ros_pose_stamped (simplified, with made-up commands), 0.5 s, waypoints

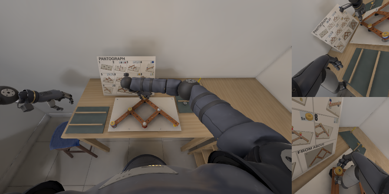R 554 -64 71, 0 0 -100, 25 -97 0, 29, tips 14 25 124, 25 69 125, 7 69 125, -10 41 57, -22 41 51. L 501 413 151, 0 0 -100, -74 68 0, 41, tips 15 -19 124, 24 -75 125, 6 -75 125, -10 -40 65, -21 -39 59. Base. Head -9 53. Camera 124 -11 641, 60 -9 -80, -15 -99 0
right_pose: {position: {x: 0.5539, y: -0.0638, z: 0.0707}, orientation: {x: -0.992, y: -0.125, z: -0.001, w: 0.001}}
right_gripper: {position: 0.0289}
right_thumb: {thumb_x: 0.0142, thumb_y: 0.0250, thumb_z: 0.1241}
right_index: {index_x: 0.0245, index_y: 0.0689, index_z: 0.1249}
right_middle: {middle_x: 0.0065, middle_y: 0.0688, middle_z: 0.1254}
right_ring: {ring_x: -0.0103, ring_y: 0.0413, ring_z: 0.0574}
right_little: {little_x: -0.0220, little_y: 0.0409, little_z: 0.0513}
left_pose: {position: {x: 0.5014, y: 0.4130, z: 0.1513}, orientation: {x: 0.403, y: -0.915, z: 0.002, w: 0.001}}
left_gripper: {position: 0.0411}
left_thumb: {thumb_x: 0.0149, thumb_y: -0.0189, thumb_z: 0.1239}
left_index: {index_x: 0.0238, index_y: -0.0751, index_z: 0.1253}
left_middle: {middle_x: 0.0064, middle_y: -0.0749, middle_z: 0.1252}
left_ring: {ring_x: -0.0095, ring_y: -0.0403, ring_z: 0.0655}
left_little: {little_x: -0.0210, little_y: -0.0388, little_z: 0.0594}
base: {forward: 0.0000, left: 0.0000, turn_left: 0.000}
head: {pan: -0.149, tilt: 0.921}

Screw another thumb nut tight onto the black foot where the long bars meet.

right_pose: {position: {x: 0.5538, y: -0.0652, z: 0.0711}, orientation: {x: -0.832, y: -0.554, z: 0.001, w: 0.000}}
right_gripper: {position: 0.0295}
right_thumb: {thumb_x: 0.0143, thumb_y: 0.0245, thumb_z: 0.1242}
right_index: {index_x: 0.0236, index_y: 0.0690, index_z: 0.1249}
right_middle: {middle_x: 0.0065, middle_y: 0.0688, middle_z: 0.1253}
right_ring: {ring_x: -0.0103, ring_y: 0.0407, ring_z: 0.0632}
right_little: {little_x: -0.0211, little_y: 0.0391, little_z: 0.0593}
left_pose: {position: {x: 0.5016, y: 0.4128, z: 0.1514}, orientation: {x: 0.403, y: -0.915, z: 0.002, w: 0.001}}
left_gripper: {position: 0.0414}
left_thumb: {thumb_x: 0.0150, thumb_y: -0.0187, thumb_z: 0.1239}
left_index: {index_x: 0.0238, index_y: -0.0754, index_z: 0.1252}
left_middle: {middle_x: 0.0064, middle_y: -0.0750, middle_z: 0.1251}
left_ring: {ring_x: -0.0096, ring_y: -0.0403, ring_z: 0.0652}
left_little: {little_x: -0.0214, little_y: -0.0395, little_z: 0.0587}
